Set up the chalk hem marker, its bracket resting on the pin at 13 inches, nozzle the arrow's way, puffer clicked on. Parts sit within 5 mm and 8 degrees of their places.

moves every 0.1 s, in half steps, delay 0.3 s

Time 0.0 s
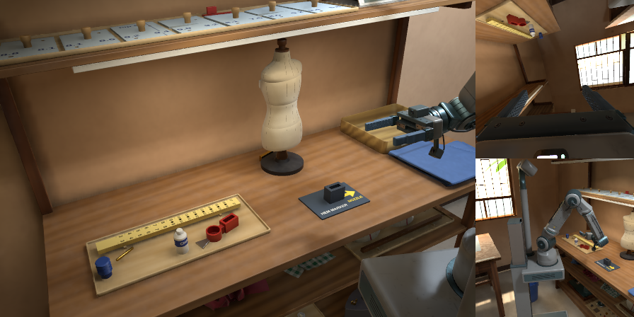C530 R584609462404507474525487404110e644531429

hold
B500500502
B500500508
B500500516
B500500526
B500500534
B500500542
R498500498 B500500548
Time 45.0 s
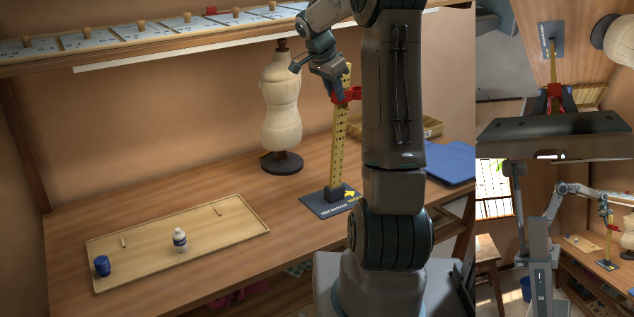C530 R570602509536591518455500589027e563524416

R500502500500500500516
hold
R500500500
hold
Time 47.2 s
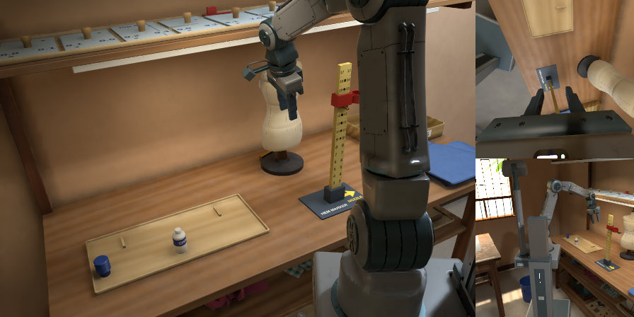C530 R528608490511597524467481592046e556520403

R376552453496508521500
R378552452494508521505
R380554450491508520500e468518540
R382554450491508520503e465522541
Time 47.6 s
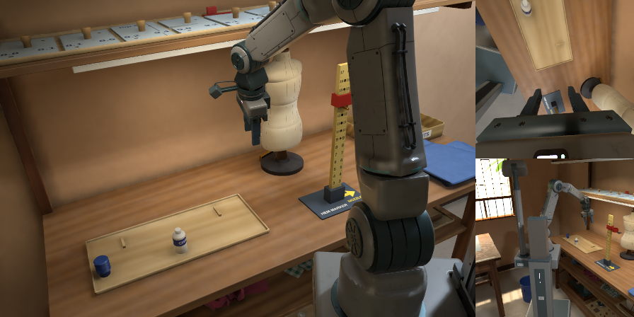C530 R506617482498597522474478594053e553521405

R383556447491508520500e456524538
R383556445491508520500e449526533
R384554443491510520500e445530532
R384554443491510518500
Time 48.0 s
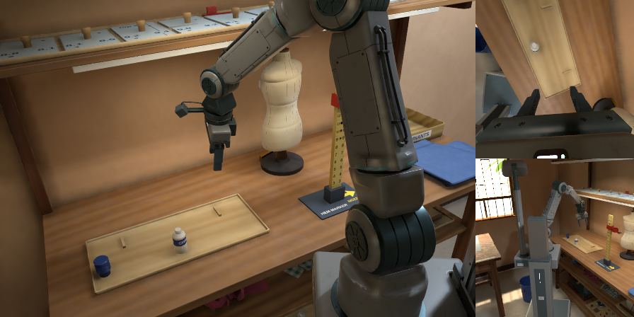C530 R482628472486597518483480596061e545524413

R386554443489508518500
R386556441489508518503
R386556441487508519500
R388556440487508519500
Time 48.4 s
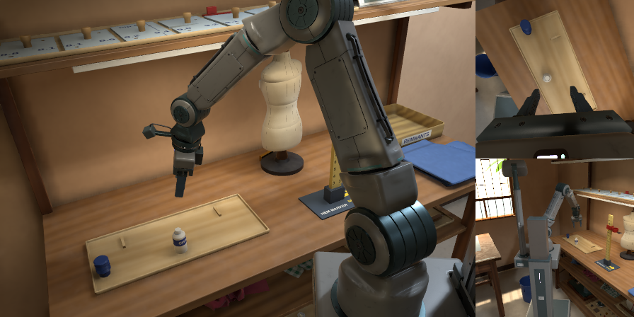C530 R455641459473595513493485599061e530533421

R391560446489508516500
R400562453490508514500
R417562466492504510500
R437558479493502507500
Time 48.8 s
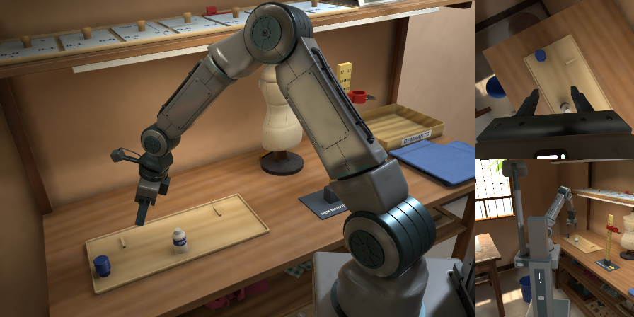C530 R434651448463593507499492600064e518540423

R460546491497502505500
R477532496
R490514500
hold
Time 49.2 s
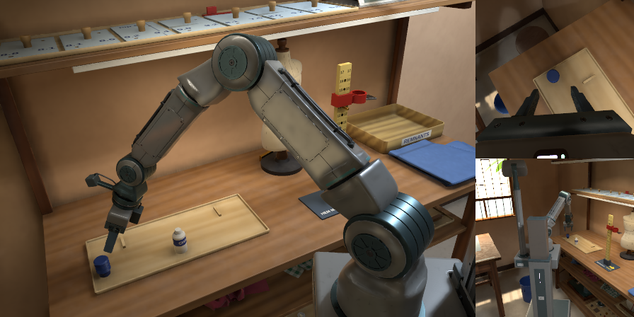C530 R417664441457590502503499600064e504552425

R500500502
hold
R500502500
R494512501
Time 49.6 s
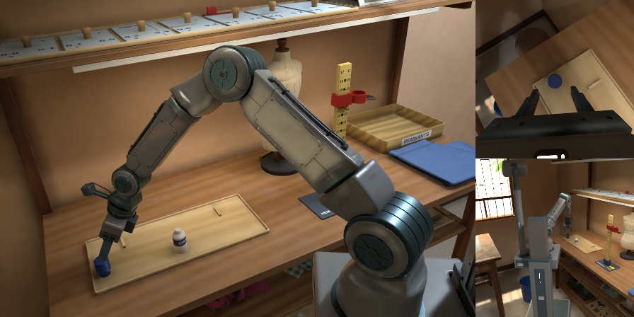C530 R413668440456590502503499600064e501556425

R488524500
R480540501
R476550502500500502500
R476552502
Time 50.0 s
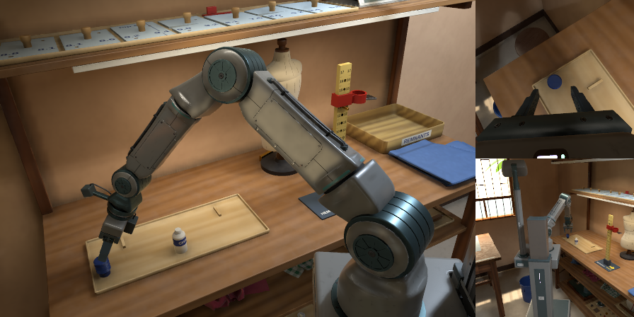C530 R413670440456590502503499600064e500556425

R478546500
R482534501
R488522500
R494512501
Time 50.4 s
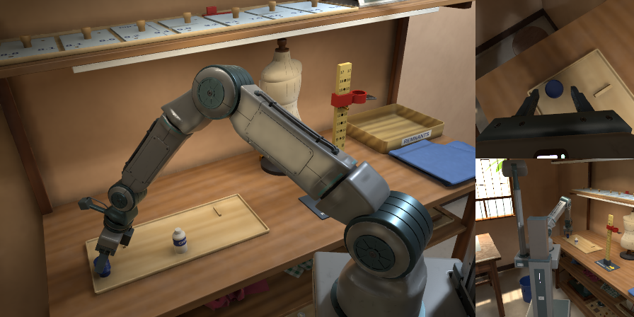C530 R408679440455589502503499600064e495564427

hold
hold
R502500500500500500460
R502500500500500500460
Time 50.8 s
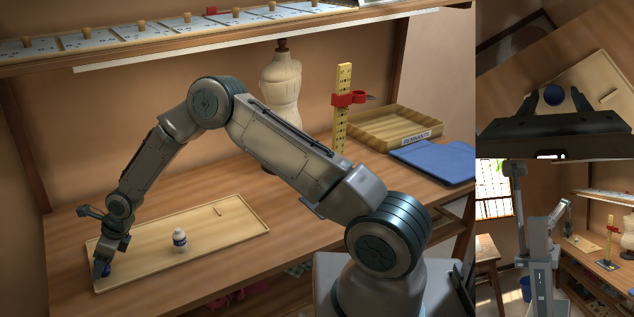C530 R405684441455589502503499600064e492569427

R500500500500500500460
R500498500500500500463
hold
hold
hold
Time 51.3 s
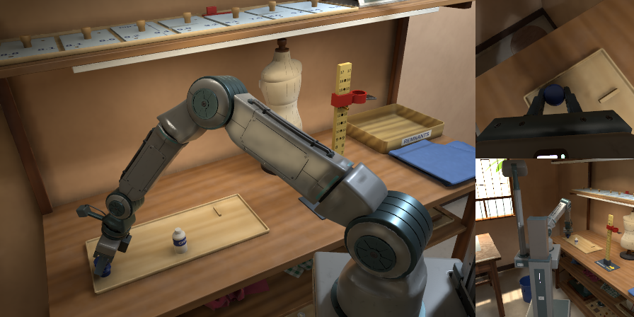C530 R406684441455589502503499600036e492569427

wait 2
R500484500
R500470500
R505460503500502500500
R515462505500506500500
R535464516500514500500
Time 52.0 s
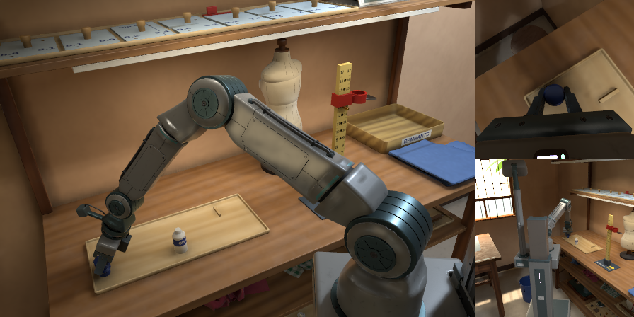C530 R406683441455589502503499600036e492568427

R557466524500522500500
R582464536500530500500
R597462542500536500500
R606460546500538498500
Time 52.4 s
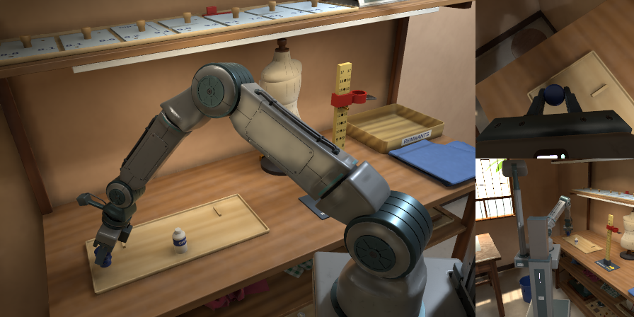C530 R410674443455589505510499599036e497559424

R608460546500540498500
R605464544500538500500
R598470540500536500500
R585480532500530500500
